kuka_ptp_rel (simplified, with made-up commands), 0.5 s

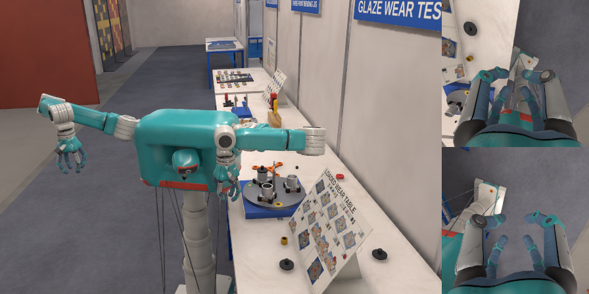R joints 108 91 -82 120 -61 95 -10, 351 -332 332, -1 0 -100, -47 -88 0, 44, tips 0 -29 123, 29 0 123, 0 29 123, -29 0 123. L joints 85 75 -59 127 -71 96 55, 349 255 274, 0 1 -100, 95 -30 0, 31, tips 0 22 123, 22 0 123, 0 -22 124, -22 0 123. Torso joints 492. Base. Camera 1372 530 897, -89 -25 -38, -26 97 -4

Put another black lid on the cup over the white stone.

R: PTP_REL {A1 -0.17, A2 0.60, A3 0.03, A4 0.25, A5 -0.02, A6 0.05, A7 -0.11}
L: PTP_REL {A1 -2.28, A2 21.97, A3 7.58, A4 -5.06, A5 8.79, A6 7.82, A7 -22.66}
L: GRIP(30.9)
SET_base({forward 1.9, left -0.2, turn_left 0.17})
